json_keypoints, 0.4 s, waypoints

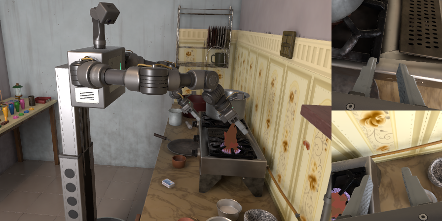R 777 -236 1186, 68 6 -73, 9 -100 0, 46. L 574 240 1065, 71 0 -71, 0 -100 0, 32. Base. Camera 598 -1402 1611, -13 95 -30, 99 15 2
{"right": {"points": [695.3, -243.8, 1273.3, 773.9, -203.4, 1185.8, 779.8, -268.7, 1185.5]}, "left": {"points": [489.1, 239.4, 1149.5, 574.2, 213.6, 1064.8, 574.0, 265.9, 1064.8]}, "base": [0.0, 0.0, 0.000]}

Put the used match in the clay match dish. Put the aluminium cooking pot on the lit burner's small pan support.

{"right": {"points": [733.7, -208.7, 1313.8, 813.6, -171.7, 1226.0, 817.0, -237.2, 1226.0]}, "left": {"points": [488.9, 239.2, 1149.5, 574.0, 213.3, 1064.8, 573.8, 265.6, 1064.8]}}
